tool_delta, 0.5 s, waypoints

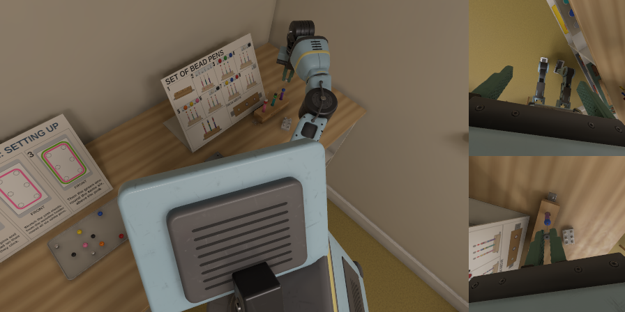R 276 800 908, -1 100 0, 96 1 -28, 11. L -126 697 -63, 0 100 0, 5 0 100, 110. Base. Camera 1741, 7 83 55, 100 -8 0

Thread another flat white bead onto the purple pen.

R500500504500500500489 L500500500
